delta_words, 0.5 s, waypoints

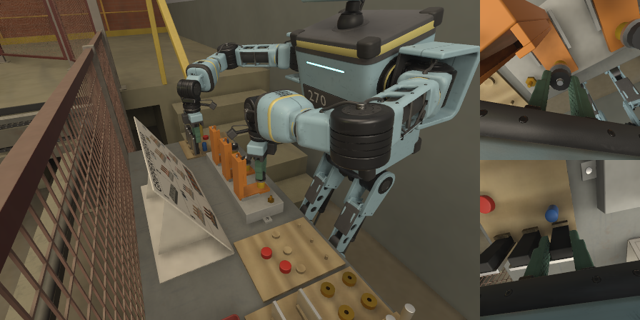R -202 475 968, 1 100 0, 40 0 -91, 29. L 47 450 657, 1 100 -1, 36 0 93, 27. Base. Camera 546, -2 52 85, 100 4 0

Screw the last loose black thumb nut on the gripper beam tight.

R up 1 close 29 L right 0 tipaway 1 cw 30 open 11 B500500500
